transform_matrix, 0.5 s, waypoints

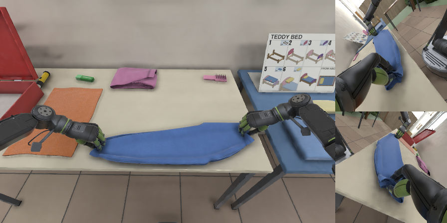R 499 -341 20, 1 20 -98, 1 98 20, 3, tips 16 41 123, 18 60 125, 4 58 124, -13 54 122, -27 55 109. L 434 285 20, 0 -19 -98, 2 98 -19, 0, tips 15 -38 124, 21 -54 126, 3 -53 125, -12 -48 122, -28 -49 109. Base. Head 0 48. Camera 100 0 611, 67 0 -74, 0 -100 0
right matrix: -1.000 0.013 0.011 0.499 0.015 0.980 0.199 -0.341 -0.008 0.199 -0.980 0.020; gripper: 0.003; thumb: 0.016 0.041 0.123; index: 0.018 0.060 0.125; middle: 0.004 0.058 0.124; ring: -0.013 0.054 0.122; little: -0.027 0.055 0.109
left matrix: -1.000 0.023 0.000 0.434 0.023 0.981 -0.193 0.285 -0.004 -0.193 -0.981 0.020; gripper: 0.000; thumb: 0.015 -0.038 0.124; index: 0.021 -0.054 0.126; middle: 0.003 -0.053 0.125; ring: -0.012 -0.048 0.122; little: -0.028 -0.049 0.109
base: 0.000 0.000 0.000
head: 0.001 0.837

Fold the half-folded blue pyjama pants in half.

right matrix: -1.000 0.016 0.007 0.499 0.017 0.981 0.192 -0.342 -0.003 0.192 -0.981 0.016; gripper: 0.000; thumb: 0.022 0.078 0.101; index: 0.020 0.036 0.115; middle: 0.005 0.045 0.119; ring: -0.013 0.053 0.121; little: -0.027 0.054 0.109
left matrix: -1.000 0.023 -0.004 0.433 0.023 0.989 -0.149 0.283 0.001 -0.149 -0.989 0.027; thumb: 0.022 -0.081 0.099; index: 0.019 -0.027 0.113; middle: 0.005 -0.042 0.119; ring: -0.012 -0.047 0.121; little: -0.028 -0.050 0.109
